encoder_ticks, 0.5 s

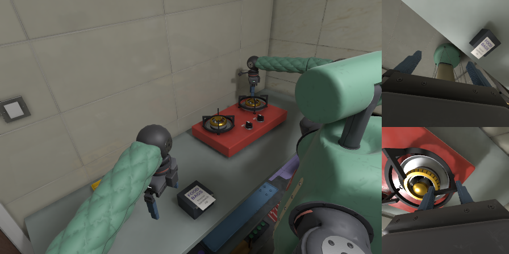R joints 70 103 -77 84 95 -84 -38, 452 -978 162, -1 0 -100, 32 -95 0, 50. L joints 99 51 -78 138 107 -98 89, 486 145 319, 0 0 -100, 0 -100 0, 110. Torso joints 635. Base. Camera 193 521 863, 38 -75 -54, -91 -40 -7
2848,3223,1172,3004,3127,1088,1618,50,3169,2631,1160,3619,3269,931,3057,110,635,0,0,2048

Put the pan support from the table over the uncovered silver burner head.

2840,3216,1161,2993,3139,1096,1606,40,3169,2631,1160,3619,3269,931,3057,110,636,0,0,2048
